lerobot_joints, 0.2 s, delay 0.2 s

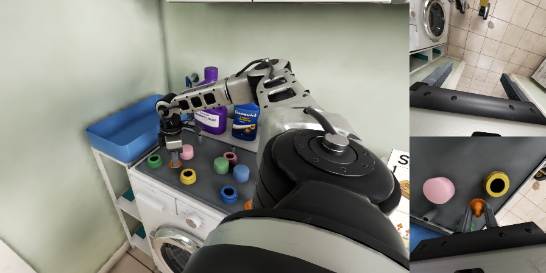R joints 91 76 -113 82 -87 68 144, 410 -498 56, 0 0 -100, -67 75 0, 26. L joints 152 29 -120 91 -39 97 -130, 379 140 451, 0 0 -100, 0 100 0, 110. Torso joints 474. Base. Head -63 34. Camera 80 -78 515, 37 -74 -56, -89 -45 0
{"right_j1.pos": 90.9, "right_j2.pos": 75.9, "right_j3.pos": -113.1, "right_j4.pos": 82.5, "right_j5.pos": -86.8, "right_j6.pos": 67.7, "right_j7.pos": 144.3, "right_grip.pos": 24, "left_j1.pos": 151.5, "left_j2.pos": 28.8, "left_j3.pos": -120.1, "left_j4.pos": 90.5, "left_j5.pos": -39.0, "left_j6.pos": 96.8, "left_j7.pos": -129.8, "left_grip.pos": 100, "t1.pos": 474.0, "forward.pos": 0.0, "left.pos": 0.0, "turn_left.pos": 0.0, "pan.pos": -63.1, "tilt.pos": 34.4}

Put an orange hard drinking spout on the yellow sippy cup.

{"right_j1.pos": 93.8, "right_j2.pos": 93.6, "right_j3.pos": -109.5, "right_j4.pos": 91.8, "right_j5.pos": -90.7, "right_j6.pos": 74.2, "right_j7.pos": 136.7, "right_grip.pos": 19, "left_j1.pos": 151.5, "left_j2.pos": 28.8, "left_j3.pos": -120.1, "left_j4.pos": 90.5, "left_j5.pos": -39.0, "left_j6.pos": 96.8, "left_j7.pos": -129.8, "left_grip.pos": 100, "t1.pos": 474.0, "forward.pos": -0.2, "left.pos": 0.0, "turn_left.pos": 0.0, "pan.pos": -63.1, "tilt.pos": 34.4}
